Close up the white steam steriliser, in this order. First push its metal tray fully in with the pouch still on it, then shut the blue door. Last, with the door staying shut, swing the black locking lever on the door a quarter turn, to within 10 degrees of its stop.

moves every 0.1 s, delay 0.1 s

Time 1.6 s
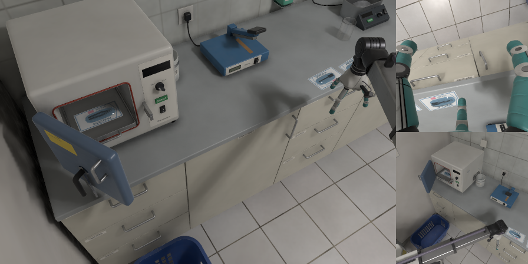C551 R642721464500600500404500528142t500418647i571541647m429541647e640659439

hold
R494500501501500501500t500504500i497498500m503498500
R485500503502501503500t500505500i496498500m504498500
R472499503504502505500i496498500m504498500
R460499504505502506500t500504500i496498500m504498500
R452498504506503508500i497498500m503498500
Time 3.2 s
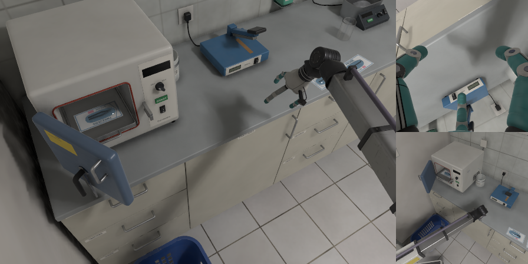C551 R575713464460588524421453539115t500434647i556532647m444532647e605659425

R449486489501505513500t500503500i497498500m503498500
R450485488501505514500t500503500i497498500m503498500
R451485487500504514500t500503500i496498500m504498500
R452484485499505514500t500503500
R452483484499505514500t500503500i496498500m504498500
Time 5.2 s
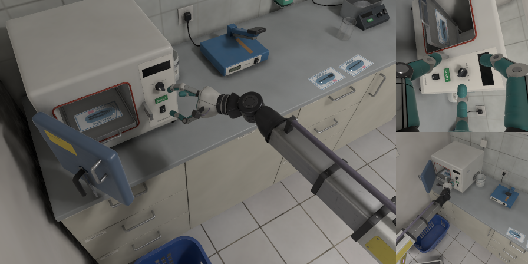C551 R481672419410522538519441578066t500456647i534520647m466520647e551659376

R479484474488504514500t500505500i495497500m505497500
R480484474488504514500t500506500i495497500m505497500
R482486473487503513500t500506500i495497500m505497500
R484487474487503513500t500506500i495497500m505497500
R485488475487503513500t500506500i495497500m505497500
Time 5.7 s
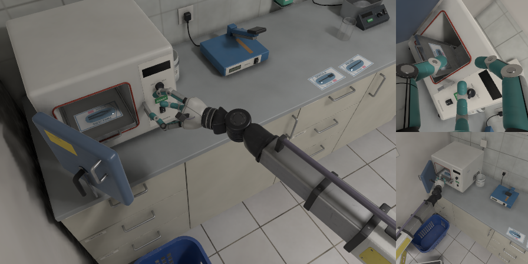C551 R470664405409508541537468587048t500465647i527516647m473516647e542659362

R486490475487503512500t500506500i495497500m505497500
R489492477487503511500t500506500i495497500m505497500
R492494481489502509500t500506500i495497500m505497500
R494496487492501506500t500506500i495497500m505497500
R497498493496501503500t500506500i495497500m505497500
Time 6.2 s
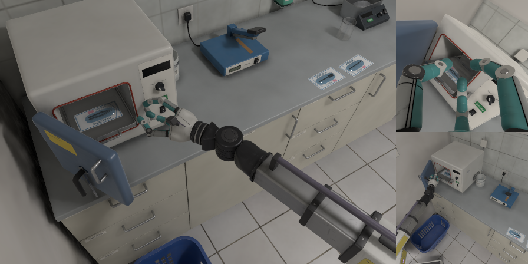C551 R464660393411501545545497589031t500475647i519511647m481511647e537659349

Rt500506500i495497500m505497500
R500499499500500501500t500506500i495497500m505497500
Rt500506499i494497499m505497499
R500500500500500500500t500506499i494497499m506497499
Rt500505500i495497500m505497500
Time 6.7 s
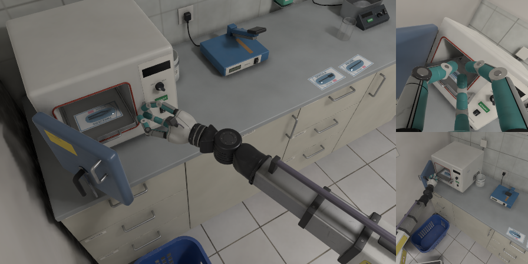C551 R463659392411500546546500589013t500484646i512507647m488507647e536659346

Rt500504500i496497500m504497500
Rt500504500i496497500m504497500
Rt500505500i495497500m505497500
R500501500
R500504500t500505500e500505500
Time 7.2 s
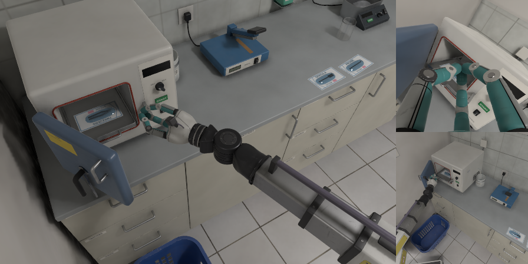C551 R463659392411500546546500589000t500491647i507504648m493504648e536659346

R500510500t500503499i494497497m506497497e500511500
R500516500t500505498i492496496m508496496e500516500
R500520500e500519500
R500525500i493496496e500521500
R500528500e500522500
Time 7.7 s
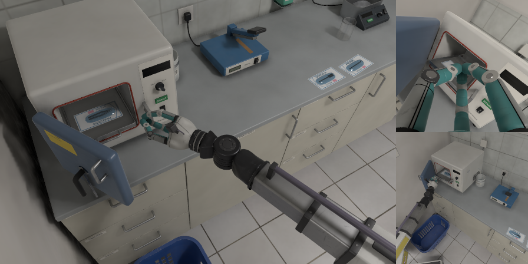C551 R463667392411500546546500589000t500492647i506503648m494503648e536665346

R501527500e500522500
R501525500e501522500
R500524500m507496496e500522500
R500525500e500522500
R500525500i494496496e500522500
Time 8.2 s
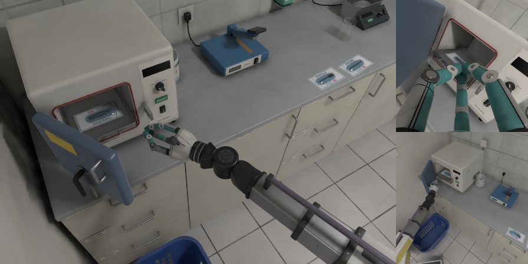C551 R463680392411502546546500589000t500492647i506503648m494503648e536678346

R500524500m506496496e500522500
R500525500t500505497e500522500
R500524500e500522500
R500524500e500522500
R500524500e500522500
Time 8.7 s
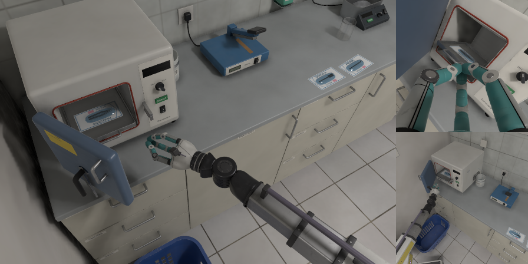C551 R463693392411502546546500589000t500492647i506503648m494503648e536690347

R500524500t500504498e500522500
R500525500e500522500
R501524500e500522500
R501521500e501522500
R500516500e500520500
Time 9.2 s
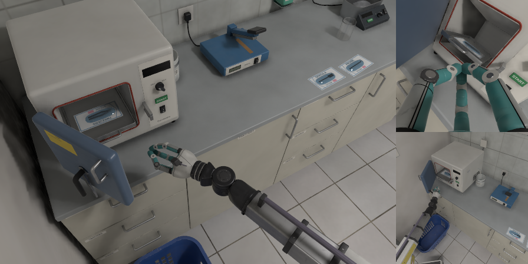C551 R463705392411501546546500589000t500492647i506503648m494503648e536703347

R500511500i495497496e500513500
hold
hold
hold
hold
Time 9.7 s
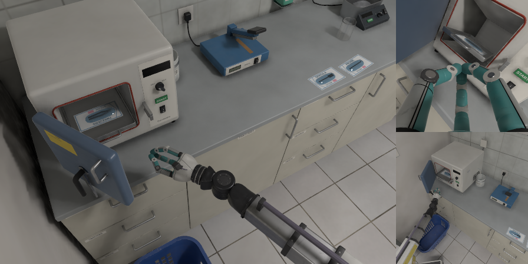C551 R463709392411500546546500589000t500492647i507503647m494503648e536709347

R493500502m505497497
R484500504
R473500508
R466500511
R460500513
R457500513
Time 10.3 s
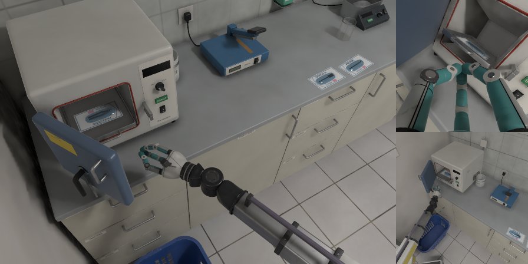C551 R453709395411500546546500589000t500492647i507503647m494503647e526709350

R458500514
R462500515
R471499516
R480499517
R486500518
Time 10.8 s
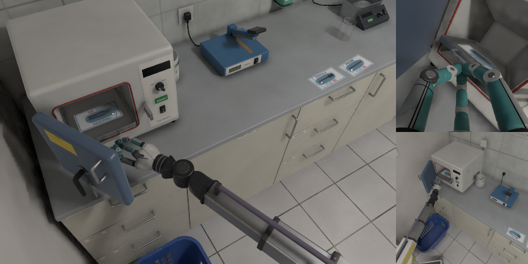C551 R431709403411500546546500589000t500492647i507503647m494503647e505709359

R488500519
R487500523
R486500525t500503498
R486500524
R487499522m505498497
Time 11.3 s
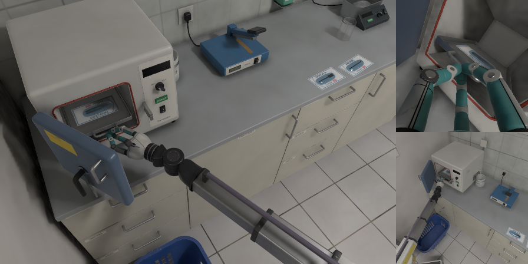C551 R424709415411500546546500589000t500492647i507503647m494503647e498709370

R490499518
R492500514m505498497
R494500511
R495500510
hold
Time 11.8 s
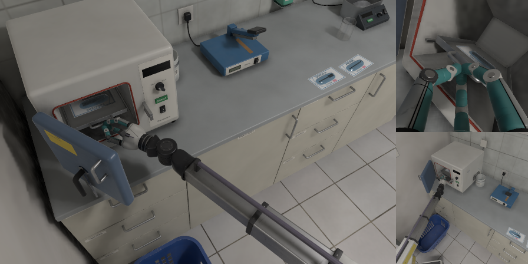C551 R419709423411500546546500589000t500491647i506503647m493501646e492709378

R496500505
Rm505502499
Rt500504498
R497500503
R502500498500501500500m504503499
R509500491500502500500
R519499480500504500500
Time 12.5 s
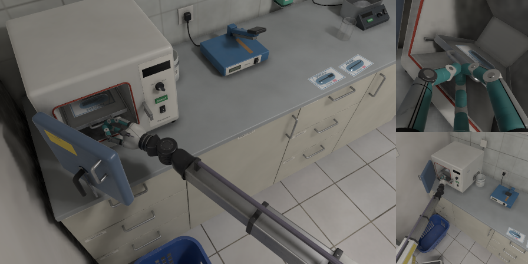C551 R420709423411501546546500589000t500491647i506503646m493502646e492709378

R528499470500506500500t500503498
R534499464500506500500
R537499462500507500500
R538500461500507500500
R538500461500507500500
